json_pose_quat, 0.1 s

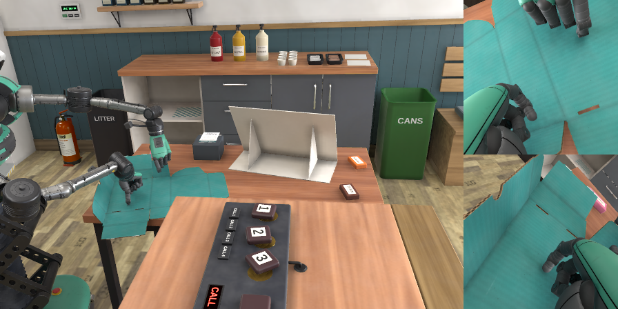R 505 -45 12, 2 0 -100, 4 100 0, 41, tips 15 9 118, 15 87 119, 6 44 74, -10 40 66, -22 39 60. L 609 121 52, -8 41 -91, -17 89 42, 28, tips 16 -18 106, 16 -77 107, 6 -44 74, -10 -40 66, -22 -39 59. Base. Camera 719 -1450 814, 11 90 -43, 99 -15 -5
{"right": {"position": [0.505, -0.045, 0.012], "rotation": [0.008, 0.023, 1.000, 0.001], "gripper": 0.041, "thumb": [0.015, 0.009, 0.118], "index": [0.015, 0.087, 0.119], "middle": [0.006, 0.044, 0.074], "ring": [-0.010, 0.040, 0.066], "little": [-0.022, 0.039, 0.060]}, "left": {"position": [0.609, 0.121, 0.052], "rotation": [0.022, 0.095, -0.972, -0.214], "gripper": 0.028, "thumb": [0.016, -0.018, 0.106], "index": [0.016, -0.077, 0.107], "middle": [0.006, -0.044, 0.074], "ring": [-0.010, -0.040, 0.066], "little": [-0.022, -0.039, 0.059]}, "base": [0.000, 0.000, 0.000]}

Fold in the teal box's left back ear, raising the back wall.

{"right": {"position": [0.503, -0.049, -0.010], "rotation": [0.000, 0.020, 1.000, -0.010], "gripper": 0.038, "thumb": [0.014, 0.011, 0.119], "index": [0.016, 0.083, 0.121], "middle": [0.006, 0.043, 0.075], "ring": [-0.010, 0.041, 0.066], "little": [-0.021, 0.040, 0.060]}, "left": {"position": [0.613, 0.131, 0.056], "rotation": [0.021, 0.095, -0.985, -0.141], "gripper": 0.026, "thumb": [0.015, -0.018, 0.105], "index": [0.016, -0.077, 0.108], "little": [-0.021, -0.039, 0.059]}}
